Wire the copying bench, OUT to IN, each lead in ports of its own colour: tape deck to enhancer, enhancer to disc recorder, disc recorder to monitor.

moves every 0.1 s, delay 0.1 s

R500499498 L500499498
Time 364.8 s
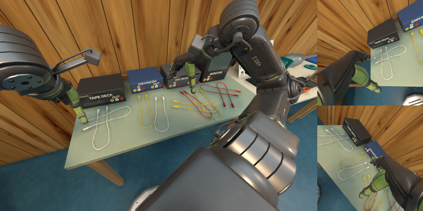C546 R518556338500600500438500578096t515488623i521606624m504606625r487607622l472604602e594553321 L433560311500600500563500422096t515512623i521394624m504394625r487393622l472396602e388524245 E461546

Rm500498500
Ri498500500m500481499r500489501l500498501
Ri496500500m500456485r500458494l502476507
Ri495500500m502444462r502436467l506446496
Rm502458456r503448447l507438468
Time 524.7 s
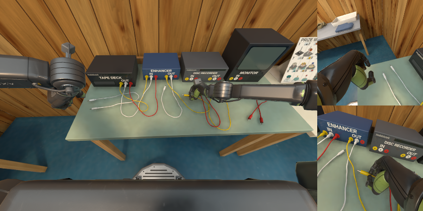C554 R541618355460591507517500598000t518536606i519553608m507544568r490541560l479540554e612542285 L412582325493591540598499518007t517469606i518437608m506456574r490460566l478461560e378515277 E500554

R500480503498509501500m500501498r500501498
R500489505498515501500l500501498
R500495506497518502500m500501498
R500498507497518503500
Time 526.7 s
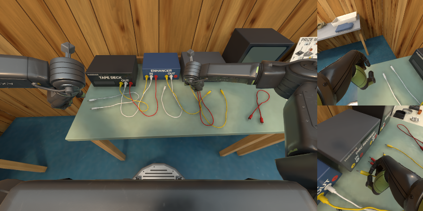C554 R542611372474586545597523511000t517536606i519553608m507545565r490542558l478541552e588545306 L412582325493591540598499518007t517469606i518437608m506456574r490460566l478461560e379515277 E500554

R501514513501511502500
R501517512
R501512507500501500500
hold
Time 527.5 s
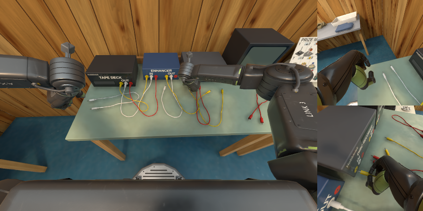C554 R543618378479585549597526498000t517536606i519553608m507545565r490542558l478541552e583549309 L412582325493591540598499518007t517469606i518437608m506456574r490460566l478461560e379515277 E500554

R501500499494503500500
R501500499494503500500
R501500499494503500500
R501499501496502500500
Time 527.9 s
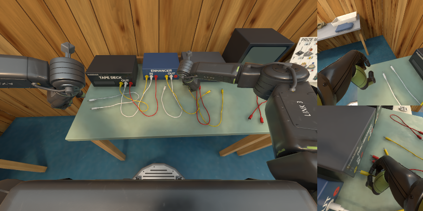C554 R543618377480588543597525493000t517536606i519553608m507545565r490542558l478541552e580549310 L412582325493591540598499518007t517469606i518437608m506456574r490460566l478461560e379515277 E500554

R501499502
R501499503
R501499503
R501499502
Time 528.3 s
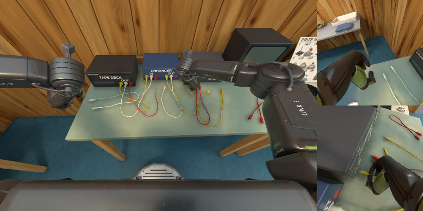C554 R543618379481589541596525491000t517536606i519553608m507545565r490542558l478541552e579550310 L412582325493591540598499518007t517469606i518437608m506456574r490460566l478461560e379515277 E500554

hold
hold
hold
hold
R500498500504501500500
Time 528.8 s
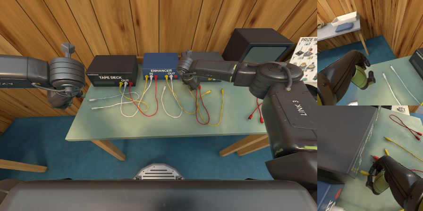C554 R543618379481589541596525491000t517536606i519553608m507545565r490542558l478541552e579550310 L412582325493591540598499518007t517469606i518437608m506456574r490460566l478461560e379515277 E500554

R500497501509502500500e501497500
R501497502510502499500t501504498m500500499r499501499
R501496503510502499500t501505498i501495498l500500499
R501498504506502500500t501506497i501494497m500500498r500501498
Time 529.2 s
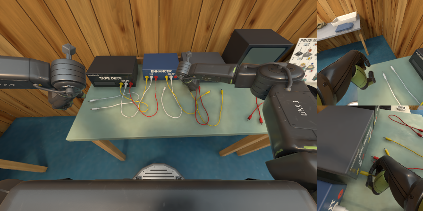C554 R543619381483583553597525492000t517536606i519553608m507545564r490543557l478541552e580550310 L412583325493591540598499518007t517469606i518437608m506456574r490460566l478461560e379515278 E500554

R500498505t501507497i501493496
R500497506t501508496i501492495
R500497508t501509496
R500497508
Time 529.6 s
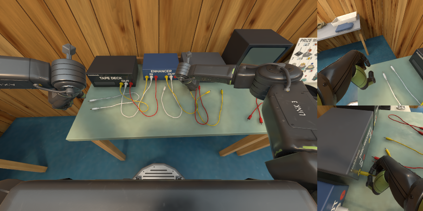C554 R543619382484582554596525491000t517536606i519553608m507545563r490543556l478541551e579550311 L412583325493591540598499518007t517469606i518437608m506456574r490460566l478461560e379515278 E500554

R499498508
Ri502491495
R500498505
hold
hold
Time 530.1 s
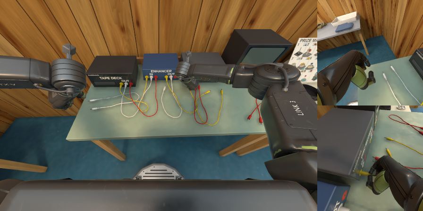C554 R543618383484582554596525491000t517537606i519554607m507545563r490543556l478541551e578551311 L412583326493591540598499518007t517469606i518437608m506456574r490460566l478461560e379515278 E500554

R500498502
R500499499
R500499497
R500499496
hold
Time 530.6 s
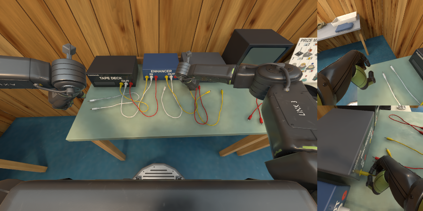C554 R543618382484582555596525491000t517537606i519553608m507545563r490543556l478541551e579550310 L412583325493591540598499518007t517469606i518437608m506456574r490460566l478461560e379515277 E500554

hold
hold
hold
R500499497
R500498496t501506496i501496496m500500502r500499502l500500501
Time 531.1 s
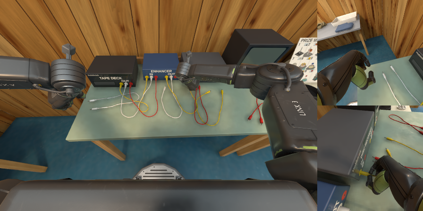C554 R543618382484582555596525491000t517537607i519553608m507545563r490543556l478541551e579550310 L412583325493591540598499518007t517469606i518437608m506456574r490460566l478461560e379515277 E500554

R500496495t501499500i500504499m500500504r500498506l501498503
R500492494t500495500i499509500m500497508r500498505l501498507
R501484494t500494500i499510500m500499509r500499507
R504477494499501498500r500499505
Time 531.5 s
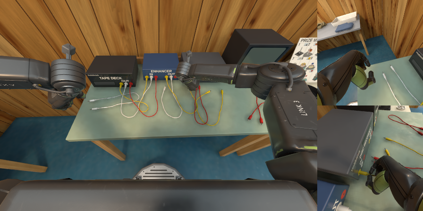C554 R543616380484582555596525491001t518534606i519559607m507543569r490541561l479539556e581548310 L412583325493591540598499518007t517469606i518437608m506456574r490460566l478461560e379515277 E500554

R513478485495502493500i500502500m500501504l500500502
R522485474492502489500
R526493470491503488500
R525501470491503488500
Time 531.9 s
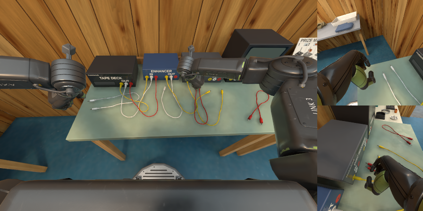C554 R550608372495588548598513487007t518531606i518563608m507543574r490540566l479539559e584543308 L412583325493591540598499518007t517469606i518437608m506456574r490460566l478461560e379515277 E500554

R519511478493503491500
R510516488496502495500
R504512495
R501503499500500499500
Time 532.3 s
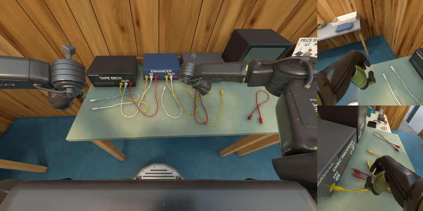C554 R557613364506591540599501483007t518531606i518563608m507544574r490540566l479539559e585545308 L412583325493591540598499518007t517469606i518437608m506456574r490460566l478461560e379515278 E500554

hold
hold
hold
R506507503
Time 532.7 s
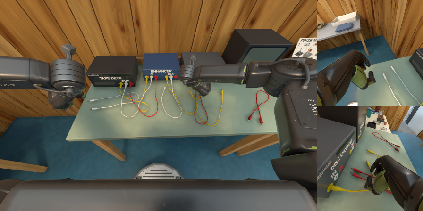C554 R557614364507591540599500483007t518531606i518563608m507544574r490540566l479539559e585545308 L412583325493591540598499518007t517469606i518437608m506456574r490460566l478461560e379515278 E500554

R511515506
R513519507
R512518507
R507516503
